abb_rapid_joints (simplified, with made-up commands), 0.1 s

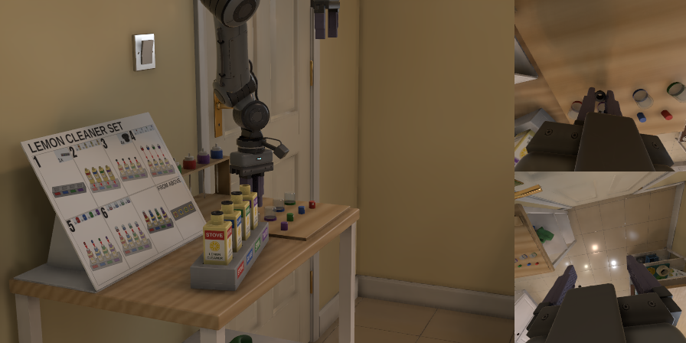R joints -38 111 22 127 -66 3 138, 348 -394 410, 0 0 -100, 0 -100 0, 94. L joints 47 37 -107 87 -42 -31 108, 309 210 45, 0 0 -100, -40 -92 0, 21. Torso joints 759. Base. Camera -477 1834 505, 42 -88 -21, -90 -43 -1
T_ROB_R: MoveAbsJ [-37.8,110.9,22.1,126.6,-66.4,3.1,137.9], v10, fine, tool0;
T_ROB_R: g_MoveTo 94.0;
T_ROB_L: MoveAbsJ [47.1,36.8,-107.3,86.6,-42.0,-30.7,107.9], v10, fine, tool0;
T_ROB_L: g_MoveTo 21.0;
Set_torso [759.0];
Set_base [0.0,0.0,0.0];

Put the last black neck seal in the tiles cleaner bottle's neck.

T_ROB_R: MoveAbsJ [-37.9,111.0,22.1,126.6,-66.2,3.0,137.9], v10, fine, tool0;
T_ROB_L: MoveAbsJ [50.3,41.4,-106.5,95.2,-46.9,-32.4,111.8], v400, fine, tool0;
T_ROB_L: g_MoveTo 11.0;
Set_base [-0.1,0.2,0.0];
